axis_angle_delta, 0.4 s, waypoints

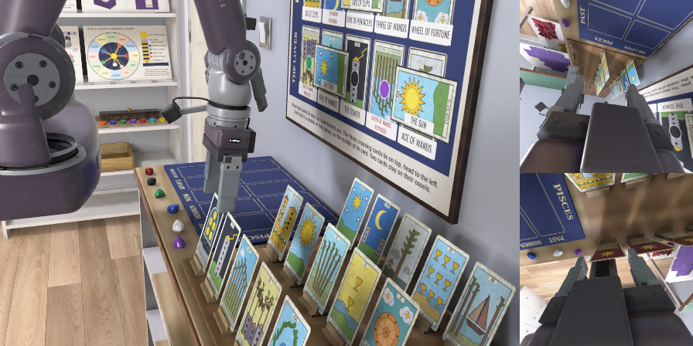R 331 -110 146, -11 1 -99, -1 -100 -1, 76. L 432 88 249, 4 -60 -80, 100 7 -1, 79. Base. Camera 109 -901 481, 33 88 -34, 94 -34 2

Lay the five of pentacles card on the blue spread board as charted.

right position: 0.0 -0.1 -1.1; rotation: -0.02 0.19 0.98 0.2
left position: 0.0 0.0 0.0; gripper: 7.8
base: 0.0 0.0 0.0
